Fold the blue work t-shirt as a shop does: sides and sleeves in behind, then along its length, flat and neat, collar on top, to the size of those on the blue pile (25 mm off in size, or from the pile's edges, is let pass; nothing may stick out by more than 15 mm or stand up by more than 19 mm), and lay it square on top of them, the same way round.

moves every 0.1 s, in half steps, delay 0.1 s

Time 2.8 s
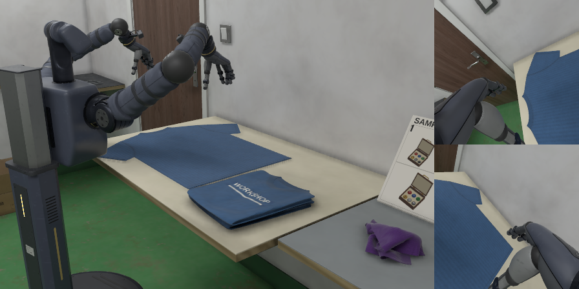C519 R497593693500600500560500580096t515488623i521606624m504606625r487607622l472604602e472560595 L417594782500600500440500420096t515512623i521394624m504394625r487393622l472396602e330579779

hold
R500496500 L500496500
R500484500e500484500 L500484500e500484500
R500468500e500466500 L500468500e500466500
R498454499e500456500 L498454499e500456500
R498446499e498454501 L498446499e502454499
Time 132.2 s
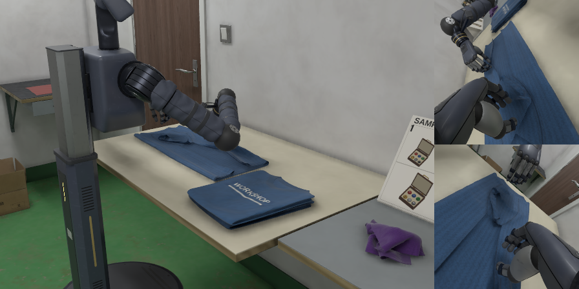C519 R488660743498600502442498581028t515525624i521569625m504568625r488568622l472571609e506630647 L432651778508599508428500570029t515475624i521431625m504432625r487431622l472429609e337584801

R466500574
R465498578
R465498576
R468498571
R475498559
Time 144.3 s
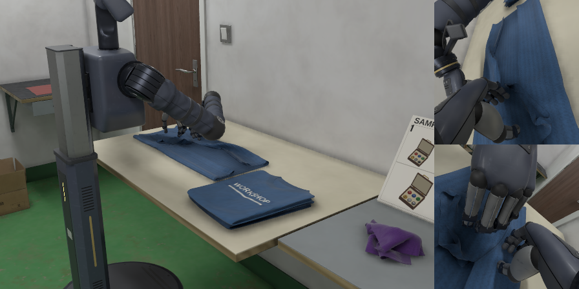C519 R474669772498600502442498581023t515528624i520565625m504566625r488561621l472563609e494630675 L449661763493599511411489544055t515488624i521418626m504418625r487418622l472415609e363598807

L520512511502500508500
L512510507500500506500
hold
hold
hold
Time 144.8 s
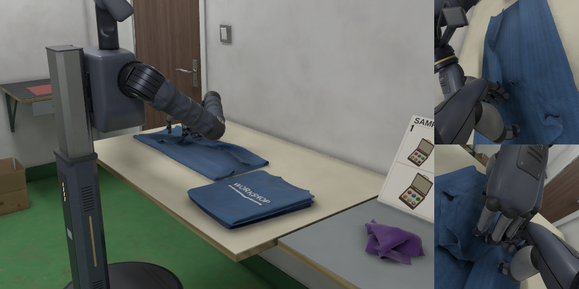C519 R474669772498600502442498581023t515528624i520565625m504566625r488561621l472563609e494630675 L452663765488599511412485544055t515488624i521418626m504418625r487418622l472415609e367600807

L502510501
L506518500
L506518498
L505512495502500499500
L506506490
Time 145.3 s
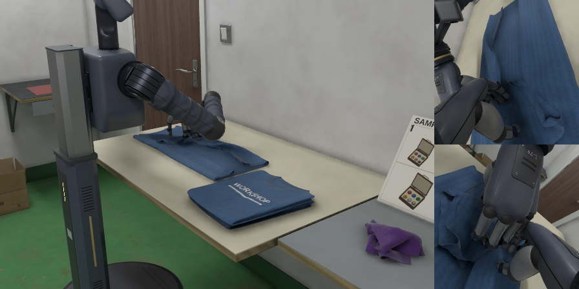C519 R474669772498600502442498581023t515528624i520565625m504566625r488561621l472563609e494630675 L453666765488599512412484544055t515488624i521418626m504418625r487418622l472415609e368601807

L504502484
L501502479
L499502475
L500500477
L501500481
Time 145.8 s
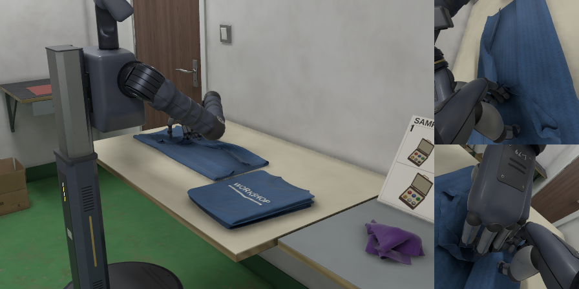C519 R474669772498600502442498581023t515528624i520565625m504566625r488561621l472563609e494630675 L454666760489599512411484544055t515488624i521418626m504418625r487418622l472415609e371604807

L501502481
L501502481
L502500483
L502500483
L502502485
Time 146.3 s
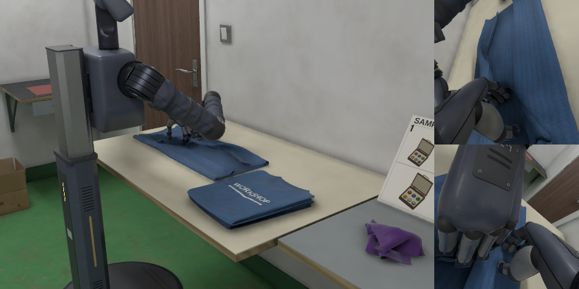C519 R474669772498600502442498581023t515528624i520565625m504566625r488561621l472563609e494630675 L454667755489599512411484544055t515488624i521418626m504418625r487418622l472415609e374606806

L500502485
L500500485
L501500487
L502500491
hold
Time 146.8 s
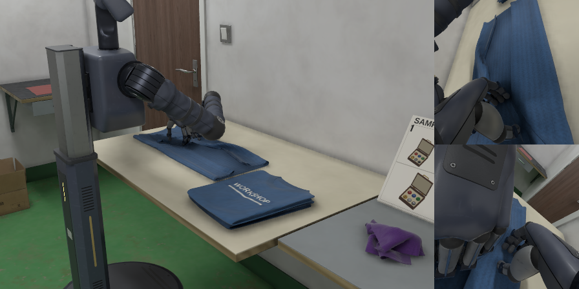C519 R474669772498600502442498581023t515528624i520565625m504566625r488561621l472563609e494630675 L454667751489599512411484544055t515488624i521418626m504418625r487418622l472415609e376607806

hold
hold
L500492500
L497484497
L497482497498500501500
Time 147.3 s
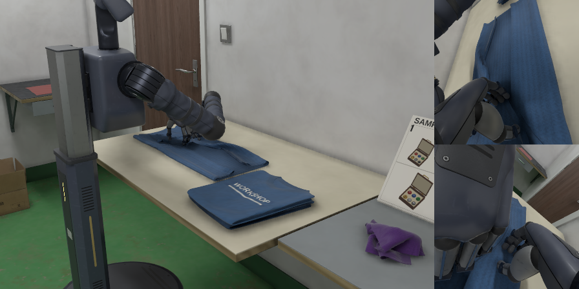C519 R474669772498600502442498581023t515528624i520565625m504566625r488561621l472563609e494630675 L454665750489599512411484544055t515488624i521418626m504418625r487418622l472415609e376607806

L498486501498500499500
L495490512493500489500
L485494523488500480500
L477498535487500477500
L472498543487500475500
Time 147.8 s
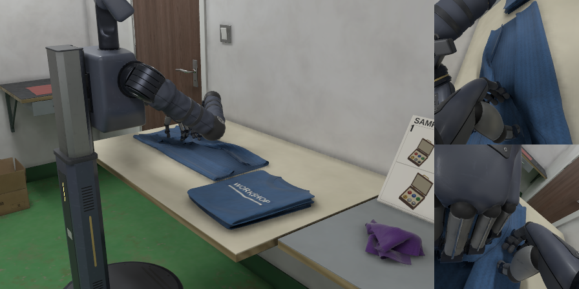C519 R474669772498600502442498581023t515528624i520565625m504566625r488561621l472563609e494630675 L451662754501600505410499545055t515488624i521418626m504418625r487417622l472415609e362602806

L474498542487500475500
L478500535489500476500
L487510522494500485500
L493518512
L496522507
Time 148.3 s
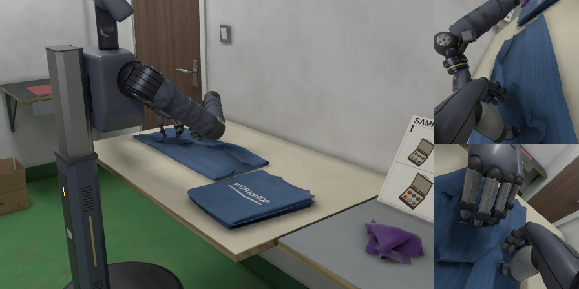C519 R474669772498600502442498581023t515528624i520565625m504566625r488561621l472563609e494630675 L446664762518598497412517544055t515488624i521418626m504418625r487417622l472415609e347596804

L497520505
L500512500
L499504498
L497502497
L494500493
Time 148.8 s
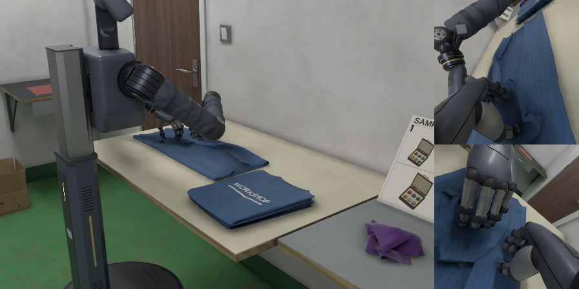C519 R474669772498600502442498581023t515528624i520565625m504566625r488561621l472563609e494630675 L446667762517598497412517544055t515488624i521418626m504418625r487417622l472415609e347597803

L494500491
L491500490
L490500486
L489502482499500498500
L486502479
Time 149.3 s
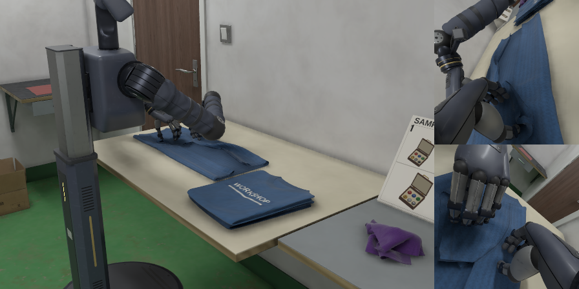C519 R474669772498600502442498581023t515528624i520565625m504566625r488561621l472563609e494630675 L443667758518598497412517544055t515488624i521418626m504418625r487417622l472415609e345597803

L485500477
L485500477t500501500
L487500475
L486502471
L485500469
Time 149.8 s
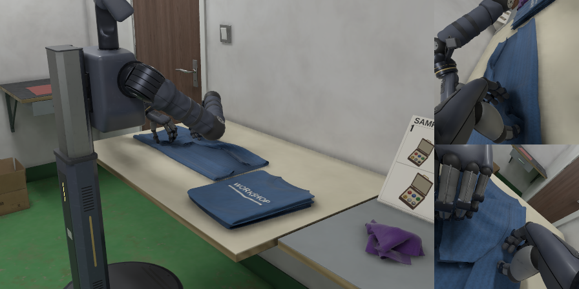C519 R474669772498600502442498581023t515528624i520565625m504566625r488561621l472563609e494630675 L439667751518598497412518544056t515489624i521418626m504418625r487417622l472415609e344598802

L491500482
hold
hold
R502500499 L500492500
R502490499 L500482500
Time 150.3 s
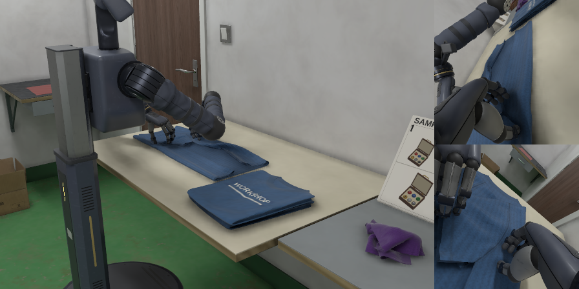C519 R474669772498600502442498581023t515528624i520565625m504566625r488561621l472563609e494630675 L437666749518598497412518544056t515489624i521418626m504418625r487417622l472415609e343598801

R502482499 L500478500
R501476498t500499500 L500476500501500502500
R503468489t500498500i501503500m500502500r500508500l500508500 L502472499501502504500
R509462479 L504470501502504506500
R517460462 L507470504502506506500
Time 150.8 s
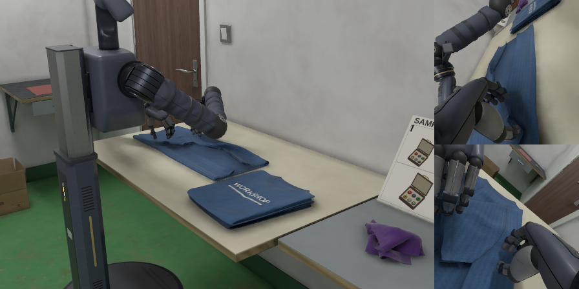C519 R475662769498600502442498581026t515526624i521567625m504567625r488566621l472569609e497628673 L438659749516599497412515545056t515489624i521418626m504418625r487417622l472415609e343595802

R521460449 L509470504502506506500e515488508
R523462440 L512472505502506506500e517488510
R524468435 L512474505500508506500
R522474430 L512478505500508506500
R523478425 L516480504501510504500
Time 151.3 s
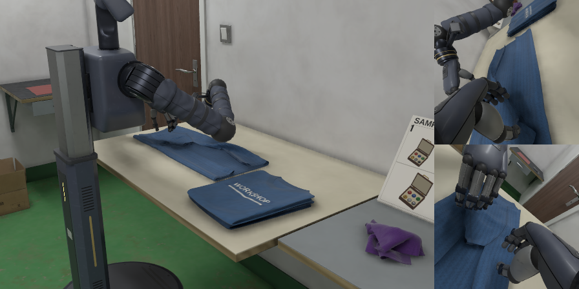C519 R482652753499600502442498581027t515526624i521568625m504568625r488568621l472571609e505628659 L440652751510599497415510551056t515489624i521418626m504418625r487417622l472415609e347593804

R525480416 L523480500501512504500
R526482406 L528480496501510504500
R524484400 L531484493501510502500
R523486396 L533484493499512502500
R523488396 L536486494499510504500
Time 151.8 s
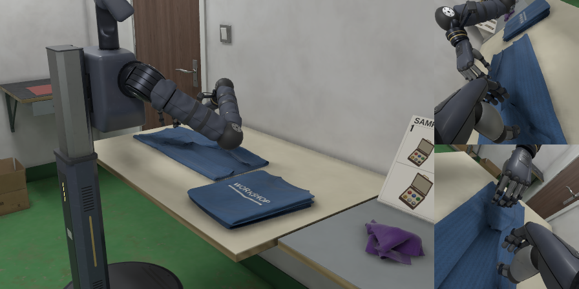C519 R488647727499600502442497581027t515526624i521568625m504568625r488568621l472571609e509627634 L448647750507600496421507561056t515489624i521418626m504418625r487417622l472415609e358595807

R524490398 L537490492501510504500
R521492403 L539492491501512502500
R521496409500500500500 L539496491501510502500
R519500416 L538498494501510502500
R516502423 L538500494501510502500
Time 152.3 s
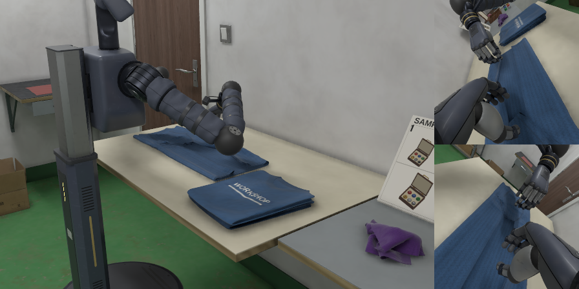C519 R494646700499600503442497581027t515526624i521568625m504568625r488568621l472571609e507620606 L459645748503600496427505568056t515489624i521418626m504418625r487417622l472415609e373598808

R515504427 L540500493500508500500
R515506427 L540502493502508499500
R513508428 L542502493502508499500
R514510430 L543504490500508500500
R513512434 L545504490500510500500
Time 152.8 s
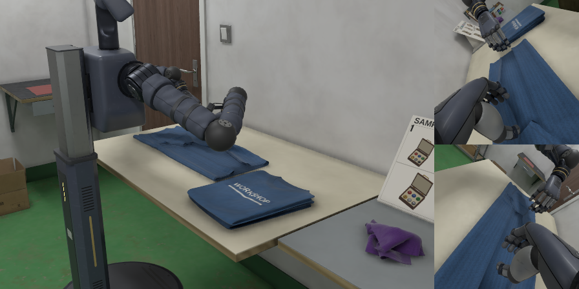C519 R498647680499600503442497581027t515526624i521568625m504568625r488568621l472571609e500607585 L470645746502600497433504574056t515489624i521418626m504418625r487417622l472415609e386601807

R512514437 L547506491501510502500
R510518439 L549508491502508499500e555502487
R511520441 L549508491502508499500e552502486
R509522444 L549510491500508500500e552504484
R509522450 L547512489500508500500
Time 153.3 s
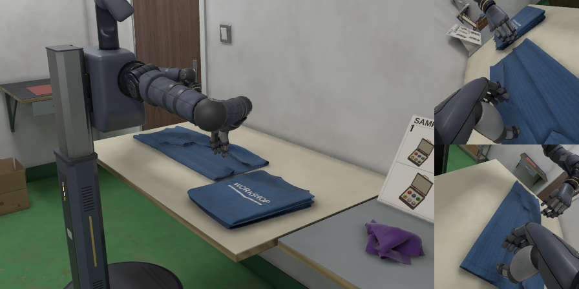C519 R501652663499600502442497581027t515526624i521568625m504568625r488569621l472571609e494585573 L484648743501600497440503580056t515489624i521418626m504418625r487417622l472415609e401602803

R506514469 L529508494
R501504489
hold
hold
hold
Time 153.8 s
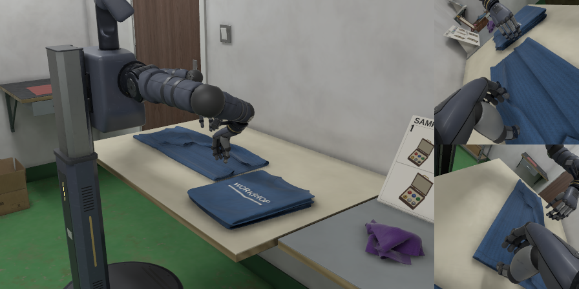C519 R502654659499600502442497581027t515526624i521568625m504568625r488569621l472571609e493580572 L487649742501600497441503581056t515489624i521418626m504418625r487417622l472415609e405603802

hold
L511500489
L520500476
L528500465
L533500460
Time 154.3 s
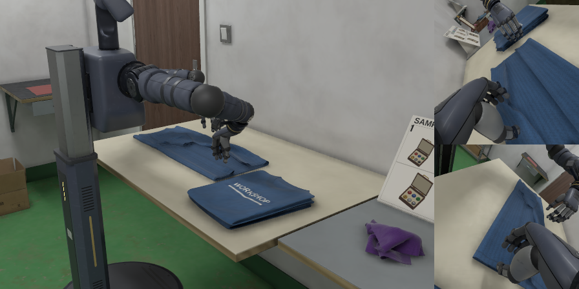C519 R502654660499600502442497581027t515526624i521568625m504568625r488568621l472571609e493580572 L491649738501600497441503581056t515489624i521418626m504418625r487417622l472415609e410603799

L536502457500502500500
L539504454
L541506452
L543506451
L543508451
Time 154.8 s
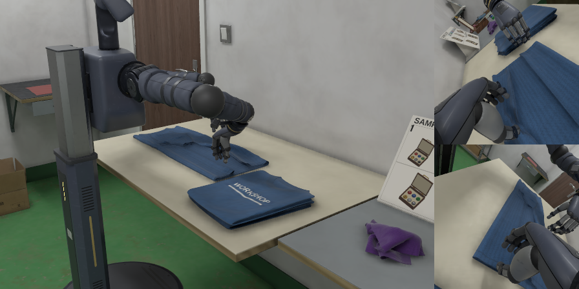C519 R502654660499600502442497581027t515526624i521568625m504568625r488569621l472571609e493580572 L502650725501600497442503581056t515489624i521418626m504418625r487417622l472415609e424605790

L541510452501500498500e546498463
L537510455
L535508459
L530508465
L523508471
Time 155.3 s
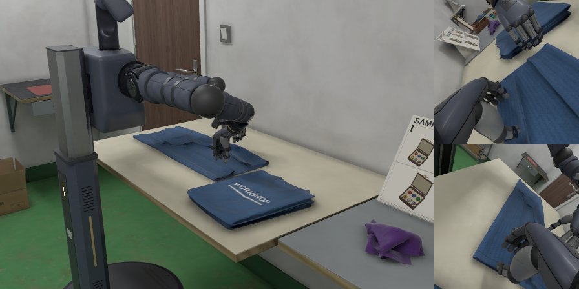C519 R502654659499600502442497581027t515526624i521568625m504568625r488569621l472571609e493580572 L513653713502600498442503581056t515489624i521418626m504418625r487417622l472415609e435605780

L512506484
hold
hold
hold
hold
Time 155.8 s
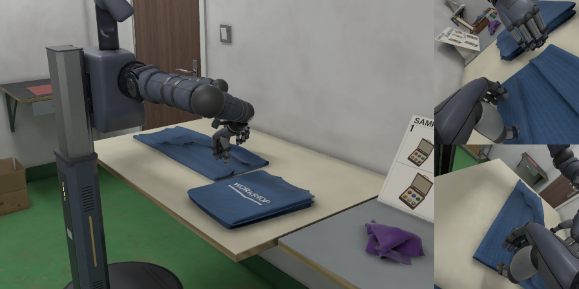C519 R502654660499600502442497581027t515526624i521568625m504568625r488569621l472571609e493580572 L514653711502600498442503581056t515489624i521418626m504418625r487417622l472415609e436606778

L495500526503500497500t500496500i500504500m500504500r500504500l500504500
L489502551505500495500t500495500i500505500m500505500r500505500l500505500
L489506559507500494500t500495500i500505500r500505500
L490508555507500494500t500496500i500505500m500505500r500505500l500504500
L492510548507500494500t499500500i500501500m500500501
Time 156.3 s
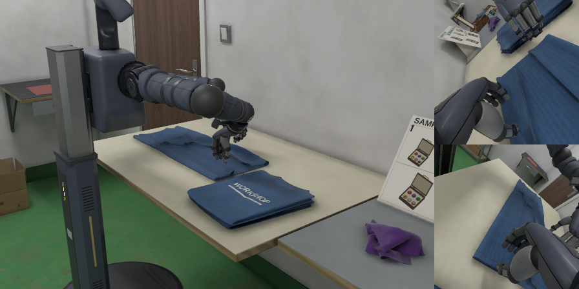C519 R502654660499600502442497581027t515526624i521568625m504568625r488568621l472571609e493580572 L512655723506600503442502582046t515484624i521423626m504423625r487423622l472421609e430606784

L495514543507498494500t500495500i500503500m500501500e479496520
L498520540t500498500m500501500
L500524539t500495499i500504499m500503499
L501528533t500499500i500501500m500501500
L501530525
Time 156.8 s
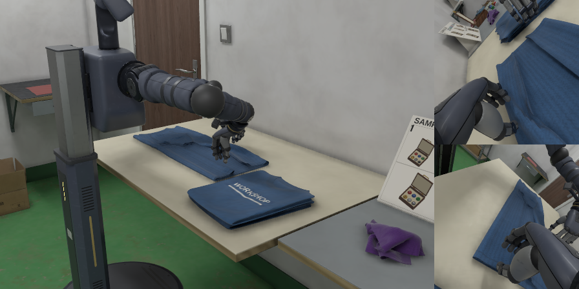C519 R502654660499600502442497581027t515526624i521568625m504568625r488568621l472571609e493580572 L512660733509599505441501581038t515479624i521427625m504426625r487425622l472422609e426607788

L497530513t500501500
L495528505t500501500i500499500
L496522501
L495518497
L492510494
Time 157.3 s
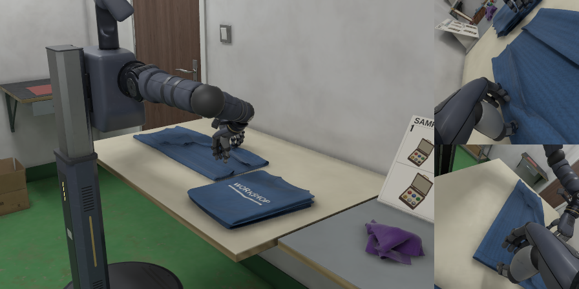C519 R502654660499600502442497581027t515526624i521568625m504568625r488568621l472571609e493580572 L511667735509599505441501581040t515481624i521425626m504425625r487425622l472422609e424611787

L487504491
L484502488
L482502486
L480500487
L480500489
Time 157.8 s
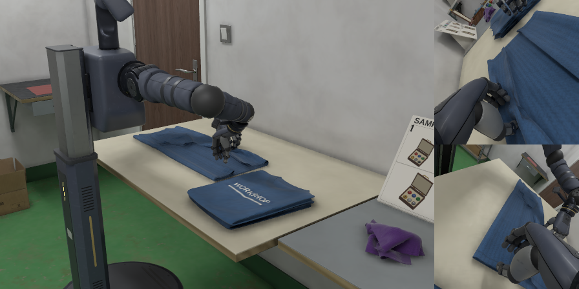C519 R502654659499600502442497581027t515526624i521568625m504568625r488569621l472571609e493580572 L507668732509599506441501581040t515481624i521426625m504425625r487425622l472422609e422612789

L482500488
L482500486e495496505
L480502487e495498505
L482500486e493500506
L482500486
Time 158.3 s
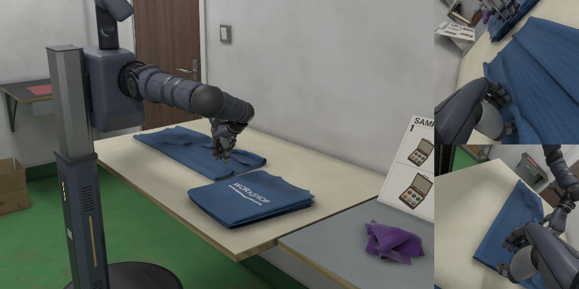C519 R502654659499600502442497581027t515526624i521568625m504568625r488569621l472571609e493580572 L502668728509599506441501581040t515481624i521426625m504425625r487425622l472422609e420612790

L480500487
L480500487
L479500485
L479500485
L479500485
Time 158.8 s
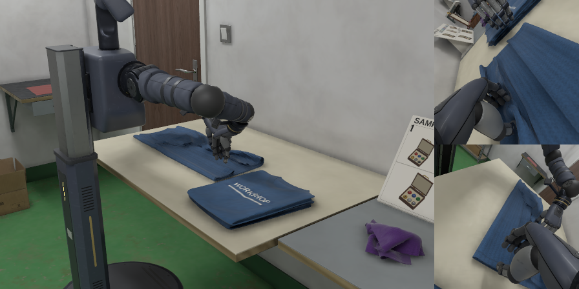C519 R502654659499600502442497581027t515526624i521568625m504568625r488569621l472571609e493580572 L496668724509599506441501581040t515481624i521426625m504425625r487425622l472422609e417613791

L479500485
L480500487
L487500491
hold
hold
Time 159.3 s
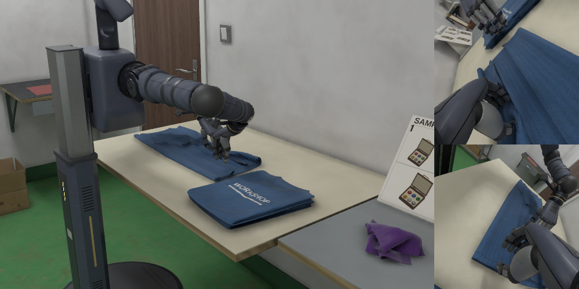C519 R502654659499600502442497581027t515526624i521568625m504568625r488568621l472571609e493580572 L492668722509599505441501581040t515481624i521426625m504425625r487425622l472422609e416613792

hold
hold
L500504500
L500506500
hold
L500504500
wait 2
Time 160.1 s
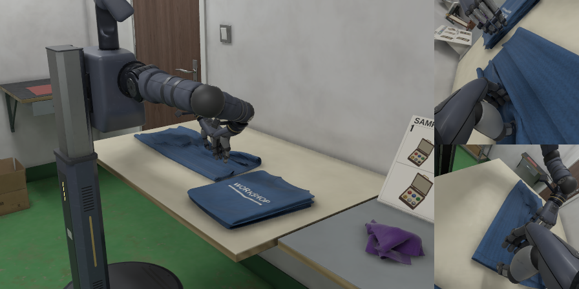C519 R502654659499600502442497581027t515526624i521568625m504568625r488569621l472571609e493580572 L492669722509599506441501581040t515481624i521426625m504425625r487425622l472422609e416614792

L500504500
hold
L501502502
hold
L503504503
L505502505
L507502504m500501500
L508502506t500499501
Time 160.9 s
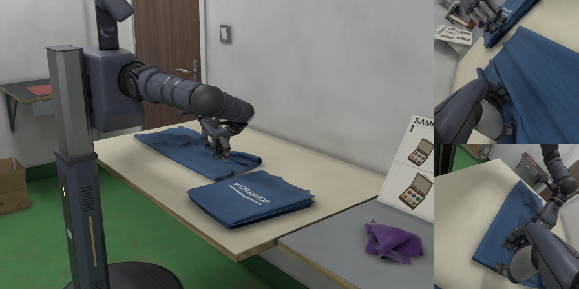C519 R502654659499600502442497581027t515526624i521568625m504568625r488569621l472571609e493580572 L493669722509599505441501581040t515481624i521426625m504426625r487425622l472422609e416614791

L510502508
L511504509
L513502511m500499500
L513502511
L516502512t500501500
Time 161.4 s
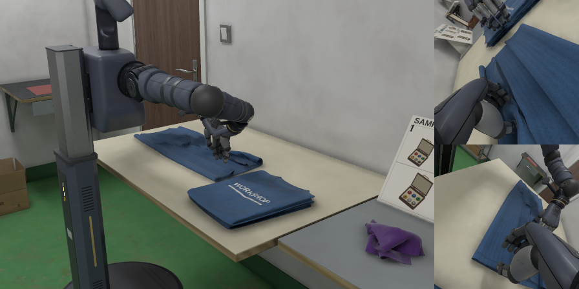C519 R502654659499600502442497581027t515526624i521568625m504568625r488569621l472571609e493580572 L496669724509599505442501581039t515480625i521426625m504426625r487425622l472422609e417613791

L518502514
L518502514t500501500
L518502514t500501499
L519502516m500500501
L519500516
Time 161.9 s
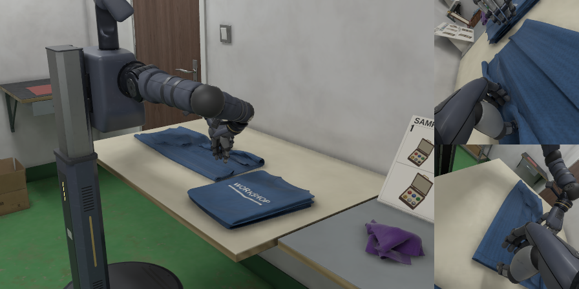C519 R502654659499600502442497581027t515526624i521568625m504568625r488569621l472571609e493580572 L501669728509599505442501581040t516481624i521426625m504425625r487425622l472422609e419613790

L513500511
hold
hold
Lt499500500
hold
L500502500m500500499
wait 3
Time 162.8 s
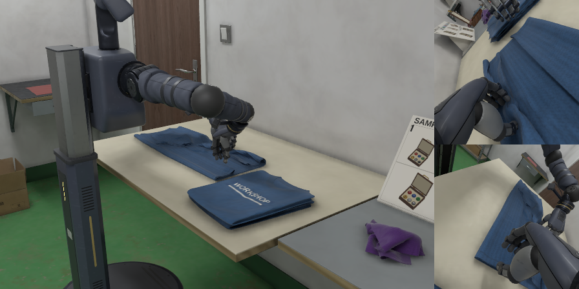C519 R502654659499600502442497581027t515526624i521568625m504568625r488569621l472571609e493580572 L503669729509599505441501581041t515481624i521426625m504426625r487425622l472422609e420613790

R504500505504510501500 L501492502t500499500
R509500512506520500500 L502480501
R512502513508524500500 L502474501
R509502512508526500500 L501472502
R509500512508524500500 L500468500498496501500
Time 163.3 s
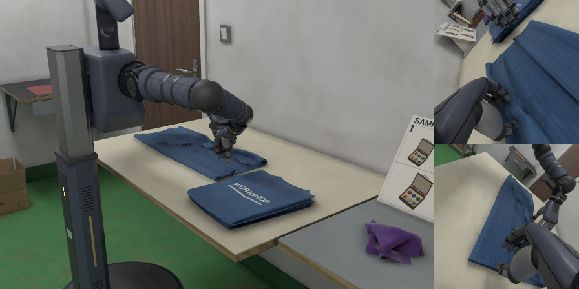C519 R504654662499600508457492590027t515526624i521568625m504568625r488569621l472571609e492575571 L503664729509599506441501581040t515480624i521426625m504426625r487425622l472422609e420610791

R510500514508524500500 L499464498494490500500
R510500514508526500500 L501468498492486500500
R509502512508524500500 L501474496494486500500
R509502512510524499500 L498484494495482495500
R509500512510524499500 L498494494494476491500
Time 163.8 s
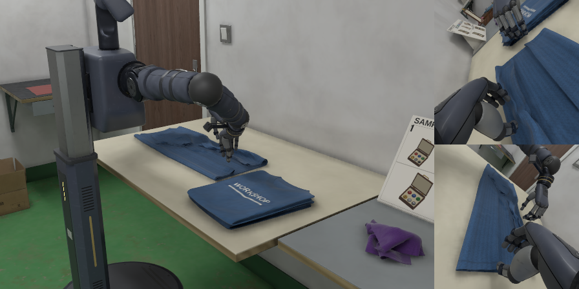C519 R507655666502599516479485597027t515526624i521568625m504568625r488569621l472571609e492571571 L503656728510600501431506572040t515480624i521426625m504426625r487425622l472422609e418609792

R510500514508524498500 L496498493494472491500
R510502514508524498500 L495498491494472491500
R510502514508526500500 L495498491495472489500
R511502511508526500500 L495500491495474489500
R509500510506522500500 L495500489495476491500e488526493
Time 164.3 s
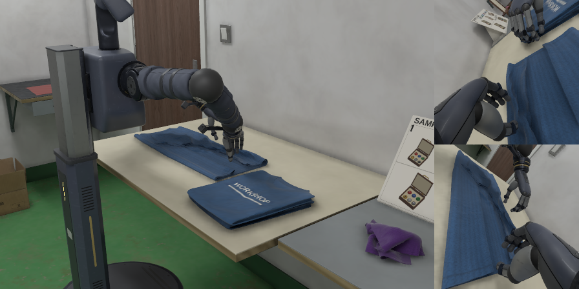C519 R511655670507597523503477597027t515526624i521568625m504568625r488569621l472571609e493568573 L502656726519598499416517552040t515480624i521426625m504426625r487425622l472422609e413616792

R507498511506518500500 L495500491496478493500
R506500513508518500500 L497500490494480493500
R508502514508520500500 L494500487494476491500
R508502514508524500500 L493500483495474491500
R509500512508524500500 L493500483495474491500
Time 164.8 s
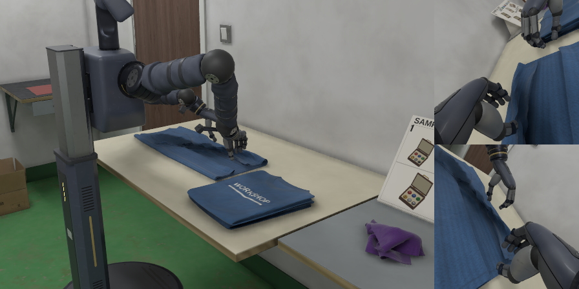C519 R513655674512595528522470593027t515526624i521568625m504568625r488569621l472571609e502557585 L501656722527596499408526530040t515480624i521426625m504426625r487425622l472422609e410625788

R509502512508524500500 L493500483495472491500
R510502514508526498500 L493500481495472491500
R510502514508526498500 L491500482495474491500
R510500514508524500500 L491500482495474489500
R508500512508524500500 L492502479495472489500
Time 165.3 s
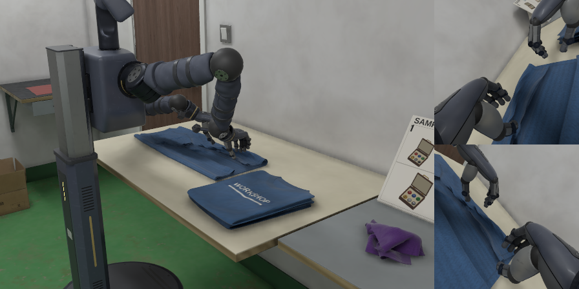C519 R516655677519593531543464583027t515526624i521568625m504568625r488569621l472571609e507559591 L500656718536593502407536504040t515480624i521426625m504426625r487425622l472422609e408637778

R509500512508524500500 L492502477495472491500
R509502510508520500500 L492500479496478493500
L495500489497488497500
R501500502
hold
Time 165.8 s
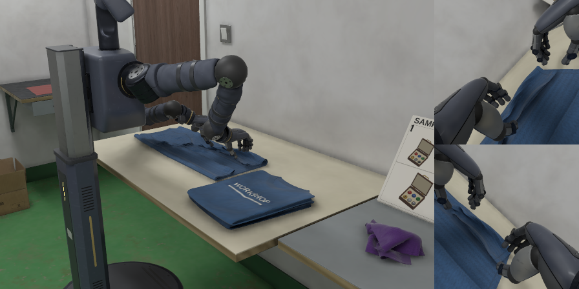C519 R518656679524591533554460574027t515526624i521568625m504568625r488569621l472571609e510563592 L498656714540592505409540488040t515480624i521426625m504426625r487425622l472422609e407644769

hold
R500500500500502500500 L517500510498494509500t500496500i500505500m500504500r500505500l500505500e522490496
R500500500 L531500516497486518500e540484487
L536502517495484520500t500496500i500505500m500504500r500505500e542486480
L533504516495484520500t500496500i500504500m500504500r500503500l500504500e540490479
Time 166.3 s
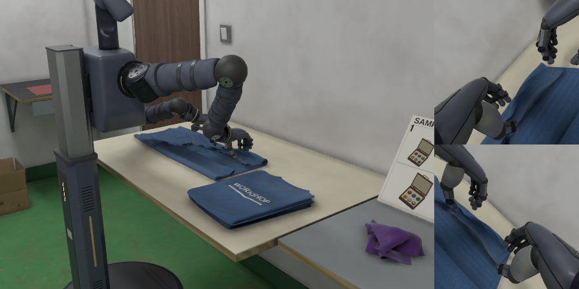C519 R518655680524591533554460574027t515526624i521568625m504568625r488569621l472571609e510563593 L503656717530595506407530479032t515477624i521430625m504429625r487430622l472427609e414642767

L529504515495482520500t500499500i500502500m500500501r500502500e539490477
L526506513493482521500t501493499i500505499m500501500e537488475
L524508512493484521500t500499500i500501500
L522512511495484520500t500493499i500504499m500503499
L517516508496488516500t499502500i500498500m500502500
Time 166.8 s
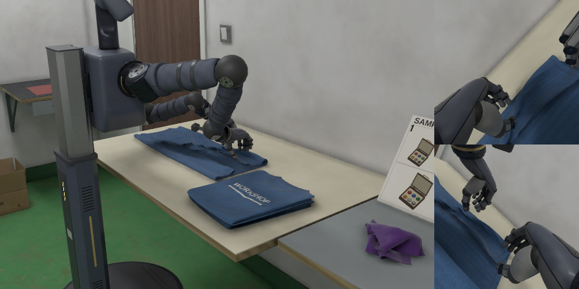C519 R518655680524591533554460574027t515526624i521568625m504568625r488569621l472571609e510563593 L510659720509600504408510463024t515472624i521434625m504432625r488432622l472430609e424639760

L514518506496492509500
L512522505496494507500t500503501
L509524504498494507500
L505524503499496504500
L501522502
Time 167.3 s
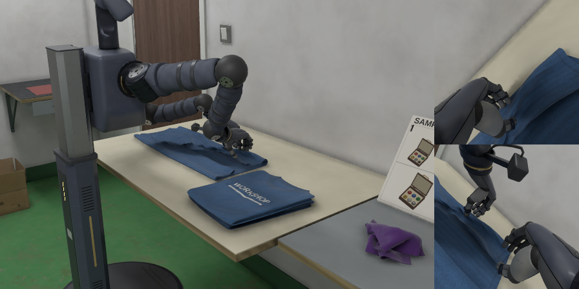C519 R518655680524591533554460574027t515526624i521568625m504568625r488569621l472571609e510563593 L512665721501600501410502457026t515474624i521433625m504433625r488432622l472430609e426638757

L498518501
L500514500
L500510500
L500506500
L500504500
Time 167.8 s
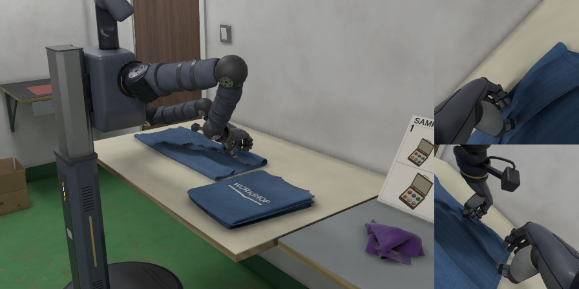C519 R518655680524591533554460574027t515526624i521568625m504568625r488569621l472571609e510563593 L512668721502600501410502457026t515474625i521433625m504433625r488432622l472430609e425640756

L500504500
hold
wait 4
Lt500506499i500495500m500495500r500495500l501495500
L498504501t500515499i500487500m500486500r500489500l501489500
L498506499499498498500t500519500i500482500m500482500r500482500l500484500
